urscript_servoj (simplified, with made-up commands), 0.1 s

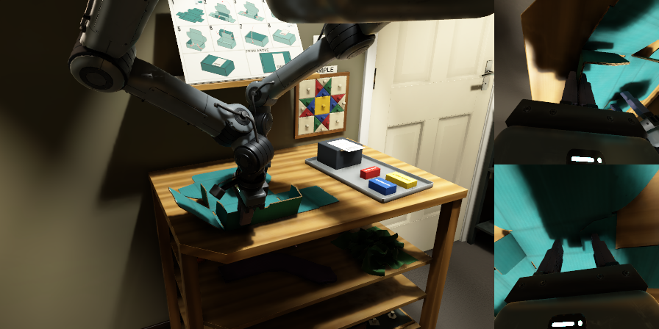R joints 57 -3 -101 32 -52 -4 -53, 511 -16 826, 0 14 -99, -3 -99 -14, 55. L joints 53 23 -115 96 -38 -56 58, 332 79 838, 34 0 -94, 94 -1 34, 7. Torso joints 774. Base. Camera -427 384 1308, 86 -36 -37, -40 -92 -3
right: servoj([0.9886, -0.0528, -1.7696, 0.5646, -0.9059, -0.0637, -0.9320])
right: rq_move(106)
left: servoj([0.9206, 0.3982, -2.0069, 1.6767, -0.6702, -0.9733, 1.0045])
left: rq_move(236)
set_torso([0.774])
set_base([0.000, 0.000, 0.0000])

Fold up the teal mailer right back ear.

right: servoj([1.0238, 0.0494, -1.7314, 0.7740, -0.9487, -0.1452, -0.8629])
left: servoj([0.9216, 0.3986, -2.0058, 1.6757, -0.6714, -0.9648, 1.0020])
left: rq_move(255)
set_base([0.000, 0.000, -0.0001])
